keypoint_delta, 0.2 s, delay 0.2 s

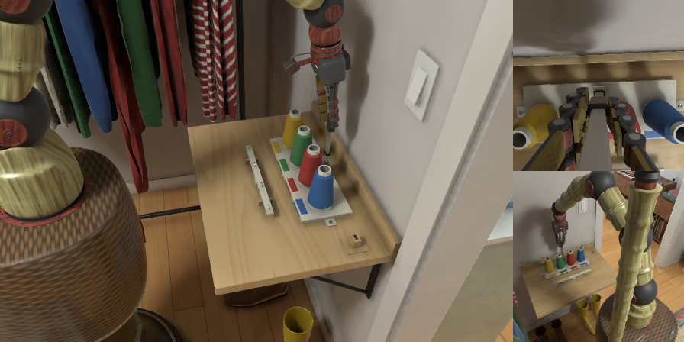R 182 602 867, 17 98 4, 22 0 -98, 21. Base. Camera 786, 0 67 74, 100 0 0

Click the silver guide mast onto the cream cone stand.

R500510499503500491498500512 B500500500
